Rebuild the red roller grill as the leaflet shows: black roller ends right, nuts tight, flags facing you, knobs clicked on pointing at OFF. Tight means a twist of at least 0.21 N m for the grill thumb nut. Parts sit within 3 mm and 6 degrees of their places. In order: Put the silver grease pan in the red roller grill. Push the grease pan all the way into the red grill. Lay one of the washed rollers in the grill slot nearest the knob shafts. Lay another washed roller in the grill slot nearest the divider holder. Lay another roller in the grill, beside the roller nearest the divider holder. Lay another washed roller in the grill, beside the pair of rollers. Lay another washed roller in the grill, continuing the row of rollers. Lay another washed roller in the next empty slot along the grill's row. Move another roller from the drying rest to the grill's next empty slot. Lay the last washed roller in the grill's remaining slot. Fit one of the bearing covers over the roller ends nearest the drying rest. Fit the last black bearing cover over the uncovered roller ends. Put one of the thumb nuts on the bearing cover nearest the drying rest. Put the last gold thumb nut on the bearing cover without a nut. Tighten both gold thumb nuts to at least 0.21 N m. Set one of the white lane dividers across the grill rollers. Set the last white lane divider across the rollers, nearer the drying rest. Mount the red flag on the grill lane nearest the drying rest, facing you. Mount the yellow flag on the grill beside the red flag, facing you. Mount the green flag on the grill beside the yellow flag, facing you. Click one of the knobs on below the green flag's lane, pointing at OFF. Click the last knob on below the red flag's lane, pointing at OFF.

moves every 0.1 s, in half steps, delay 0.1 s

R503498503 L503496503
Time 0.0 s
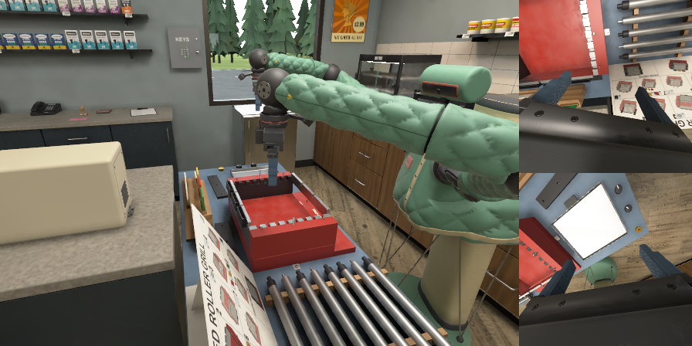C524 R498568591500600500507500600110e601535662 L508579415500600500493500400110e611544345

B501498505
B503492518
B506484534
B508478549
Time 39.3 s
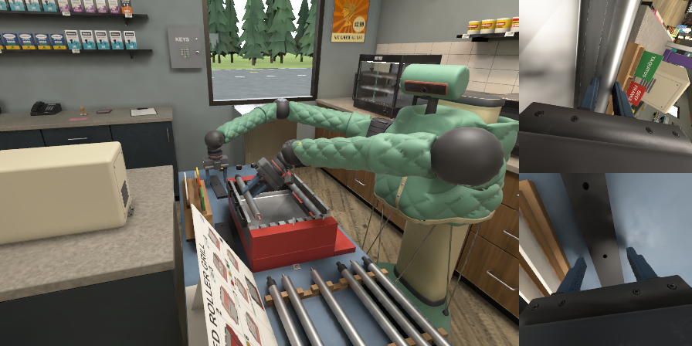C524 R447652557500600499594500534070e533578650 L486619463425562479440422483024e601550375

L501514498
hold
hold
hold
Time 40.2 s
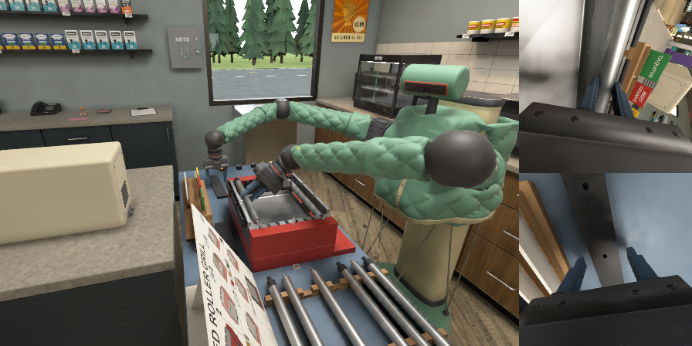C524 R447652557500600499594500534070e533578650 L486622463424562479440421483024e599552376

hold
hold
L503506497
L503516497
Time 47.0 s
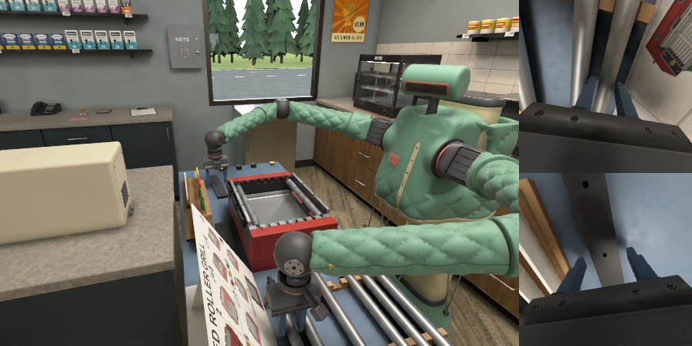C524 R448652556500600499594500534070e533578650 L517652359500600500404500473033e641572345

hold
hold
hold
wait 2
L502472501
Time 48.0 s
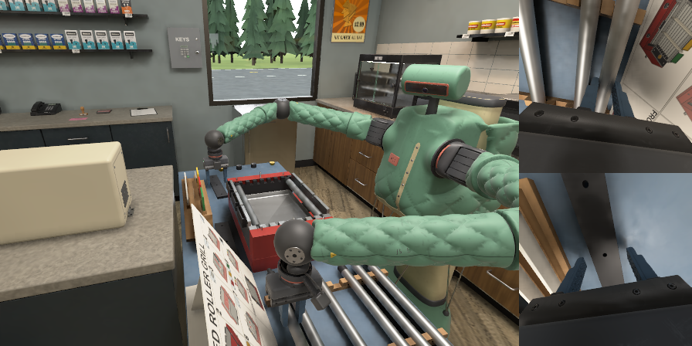C524 R448652556500600499594500534070e533578650 L517642359500600500404500473024e642569345

L492380543498500506500e483460517
L487392563496500510500e479460518
L482404585495500514500e477462520
L480426602496500517500e472468520
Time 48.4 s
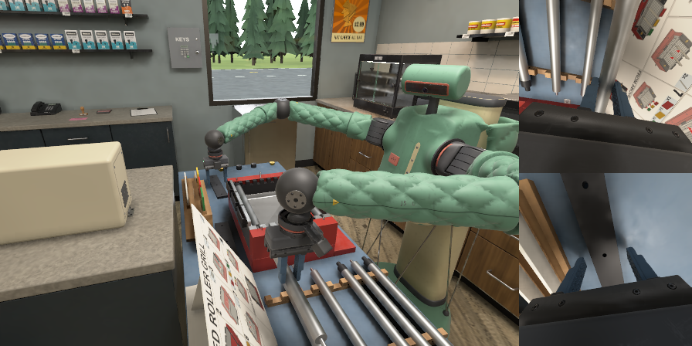C524 R448652556500600499594500534070e533578650 L515620366496600499404496473024e643559347

L478446613494500519500e465472522
L474468624496500520500e458476524
L473484625496500520500e451482526
L475496626494500522500e445482529
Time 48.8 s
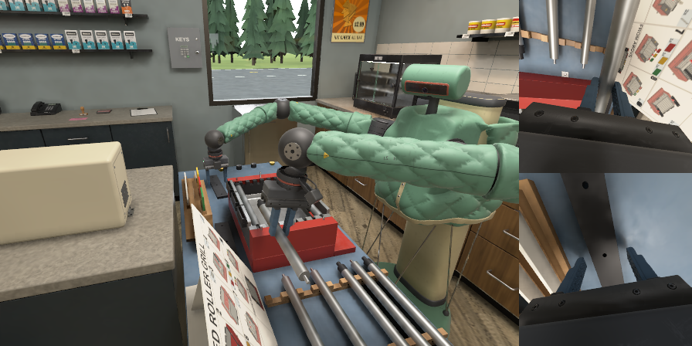C524 R448652556500600499594500534070e533578650 L509606392481598494406480473024e639552351

L475504626494502522500e441482534
L476512625494502522500e436486537
L474520624494500522500e430488540
L476526622494500522500e424490545
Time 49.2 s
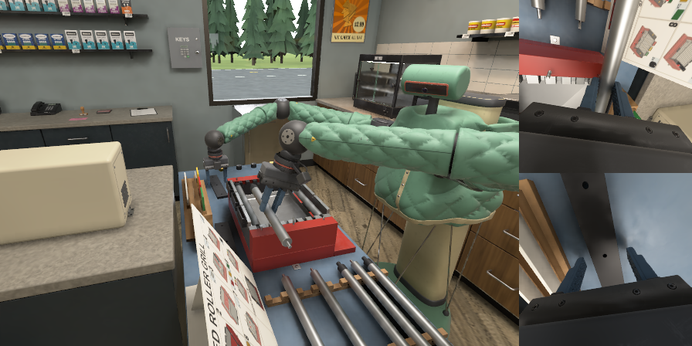C524 R448652556500600499594500534070e533578650 L503608420465593490410464475024e629547358

L476528622494502522500e418492551
L477530618496502520500e417496555
L479532612496500520500e416500560
L482528596496500517500e423504558
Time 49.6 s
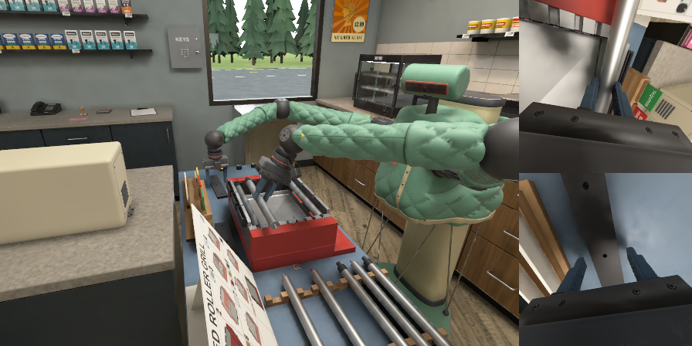C524 R447652557500600499594500534070e533578650 L497614447451586486417449477024e615544368

L487520576497502513500e437508548
L493520547498500509500e454514531
L499520523500500506500e467516519
L500512506
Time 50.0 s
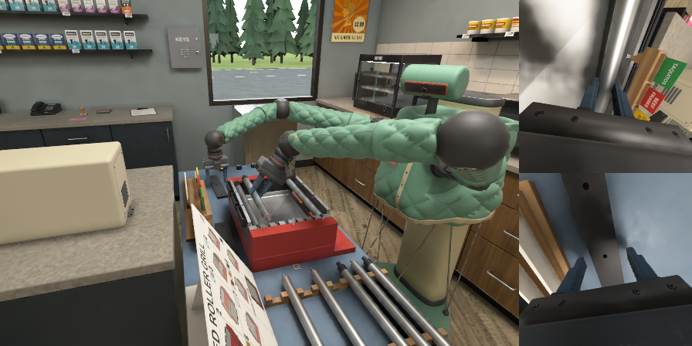C524 R447652557500600499594500534070e533578650 L494620464443580483423440478024e603543378

hold
hold
hold
hold
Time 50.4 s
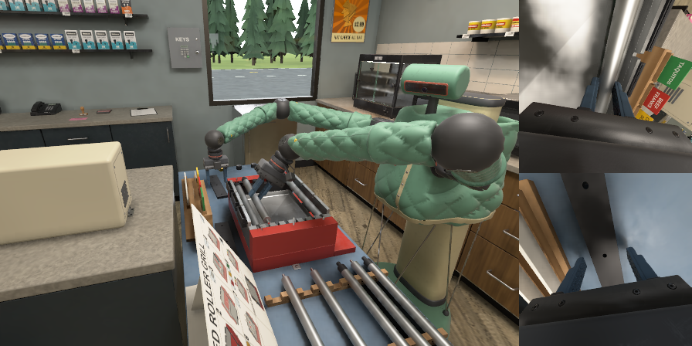C524 R448652557500600499594500534070e533578650 L493623465442580484423440478024e601544378

hold
L504496495
L505496494
L504496495
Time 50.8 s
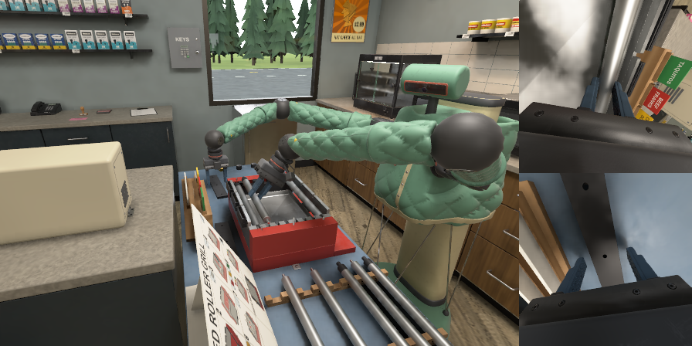C524 R447652557500600499594500534070e533578650 L493622465442580484423440478024e602544378

hold
hold
L503508500
L501518498
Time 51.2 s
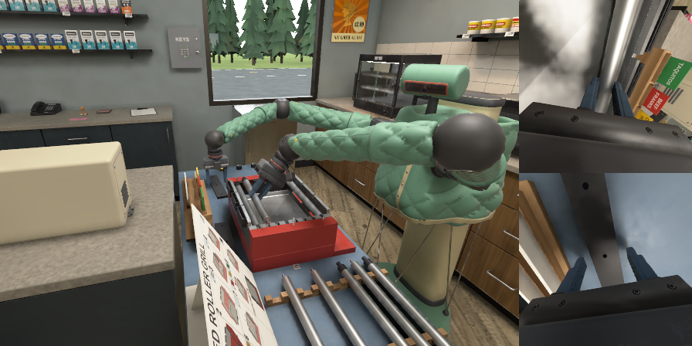C524 R447652557500600499594500534070e533578650 L494622464442580484423440478024e602544378

L501520498
L503518500
L503510500
hold
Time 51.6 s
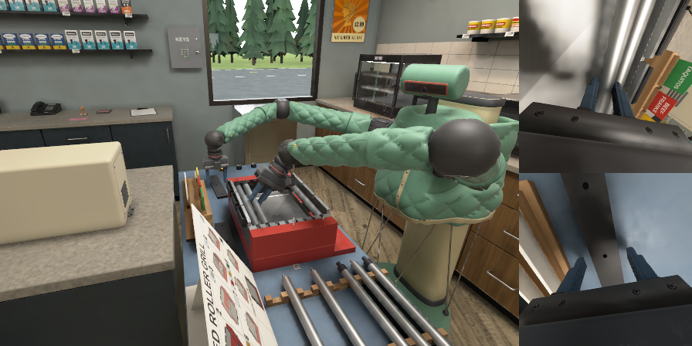C524 R447652557500600499594500534070e533578650 L493628464442580484423440478024e600547378

hold
L504498498500500500510
L504498498500500500505
hold
L501496498
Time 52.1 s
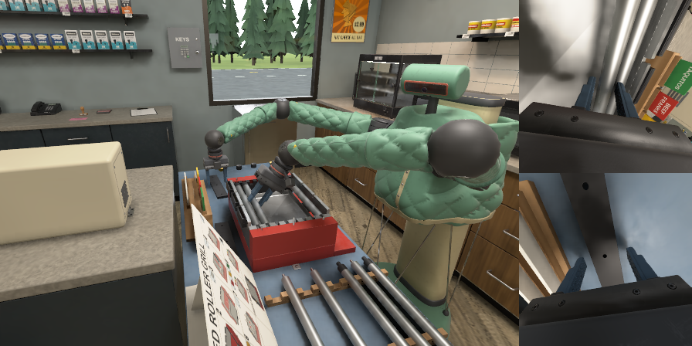C524 R448652557500600499594500534070e533578650 L494628464442580484423440478034e600547377

hold
hold
hold
hold
L514480502
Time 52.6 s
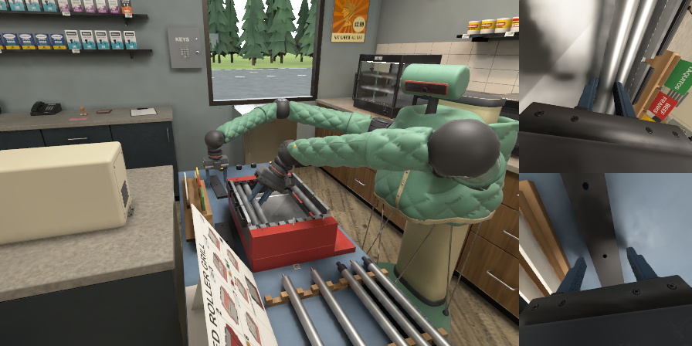C524 R447652557500600499594500534070e533578650 L493628464442580484423440478029e600547378

L524462505
L524456505e507482504
L521462497500500500504
L527466478501500496500
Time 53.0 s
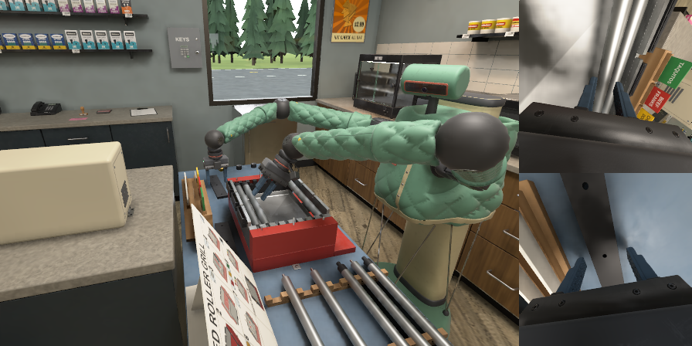C524 R448652557500600499594500534070e533578650 L497622465442580484423440478029e603543377

L538472456502500491500
L554476433503500487500e556506454
L569478412504500483500e575512441
L577482403506500481500e584520438
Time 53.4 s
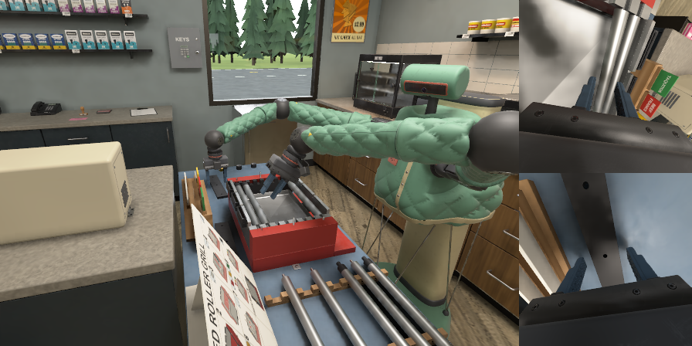C524 R447652557500600499594500534070e533578650 L505616456447583485420445478033e614542370

L580486400506500481500e588526439
L578490401504500480500e587530443
L578492401506500478500e586532450
L578492398506500478500e586538453
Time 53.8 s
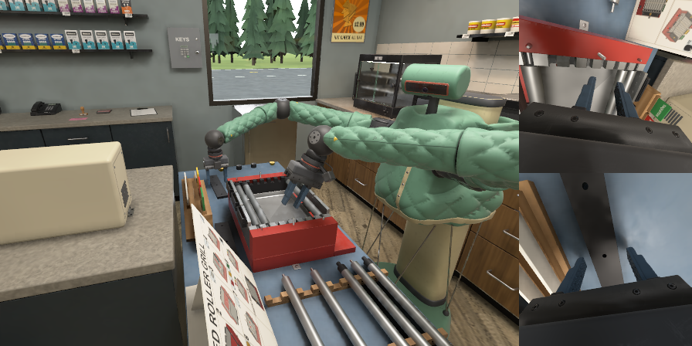C524 R448652557500600499594500534070e533578650 L523613432461591489412459476033e635546355

L579494397504500480500e588540457
L580496400504500480500e581540465
L580496400506498478500e581540468
L581496398506498478500e577544472
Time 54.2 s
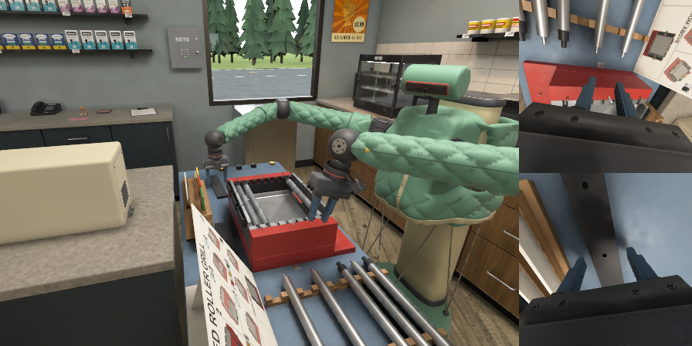C524 R448652556500600499594500534070e533578650 L538612413473596493407472475033e657555345

L581502398504500480500e574548477
L580508400504500480500e568544483
L578512401504500480500e566544486
L572522411503500481500e552544489
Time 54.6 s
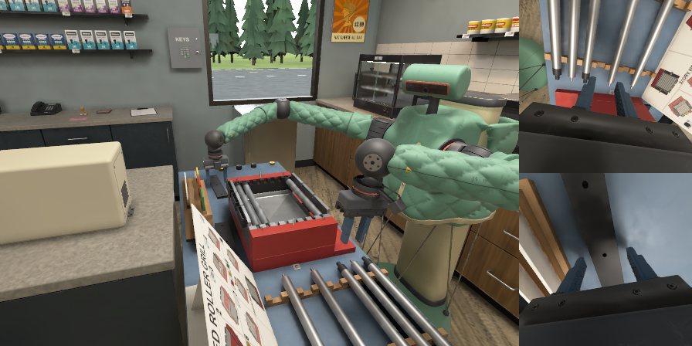C524 R448652556500600499594500534070e533578649 L558613388489599498404489474033e677565339

L560532425502500483500e539540492
L538534453502500489500e517524496
L520532477
L508518491
